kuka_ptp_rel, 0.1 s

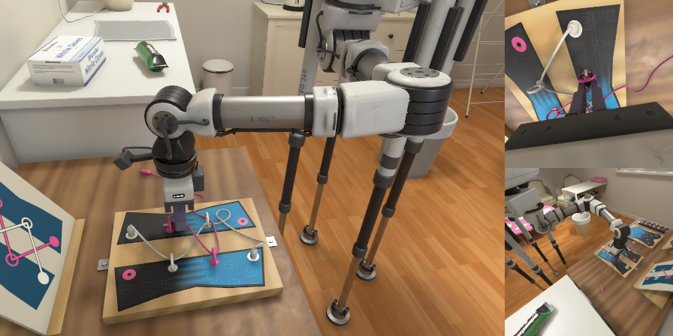R joints -50 95 95 104 86 84 -18, 740 -19 43, 0 0 -100, -59 -81 0, 11. Torso joints 593. Base. Camera 1027 369 505, -64 -50 -58, -65 76 6

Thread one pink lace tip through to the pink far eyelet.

PTP_REL {A1 0.30, A2 -0.06, A3 0.06, A4 -0.37, A5 0.03, A6 -0.01, A7 0.07}
GRIP(0.0)
